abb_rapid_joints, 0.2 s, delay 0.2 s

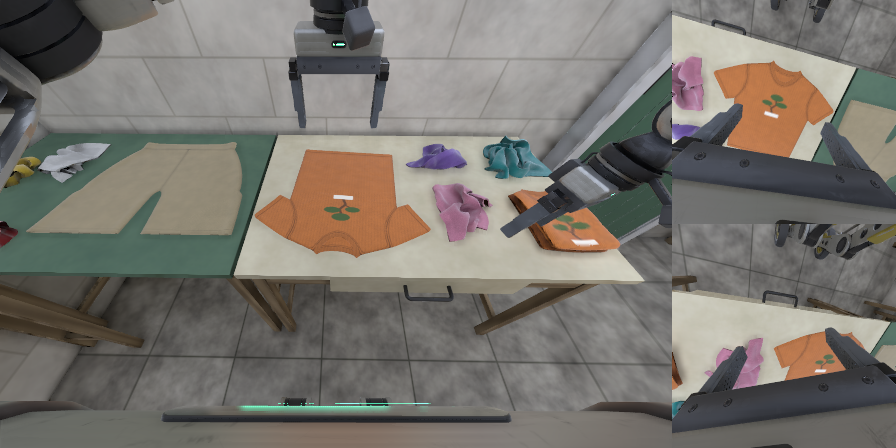R joints 42 83 -41 110 100 -85 1, 369 -352 1018, 2 28 -96, -40 88 25, 110. L joints 108 7 -91 67 106 -98 61, 489 -3 1153, 0 0 -100, 0 100 0, 110. Torso joints 475. Base. Head 0 52. Camera 115 0 1341, 62 0 -79, 0 -100 0
T_ROB_R: MoveAbsJ [42.4,82.6,-40.8,110.4,99.9,-85.4,1.4], vmax, fine, tool0;
T_ROB_R: g_MoveTo 110.0;
T_ROB_L: MoveAbsJ [107.5,6.7,-91.2,66.9,105.8,-97.5,61.2], vmax, fine, tool0;
T_ROB_L: g_MoveTo 110.0;
Set_torso [475.3];
Set_base [0.0,0.0,0.0];
Set_head [0.1,52.0];

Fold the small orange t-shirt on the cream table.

T_ROB_R: MoveAbsJ [58.6,63.7,-59.9,101.4,91.6,-86.9,-13.5], vmax, fine, tool0;
T_ROB_L: MoveAbsJ [107.6,6.7,-91.2,66.9,105.8,-97.6,61.1], vmax, fine, tool0;
Set_torso [474.2];
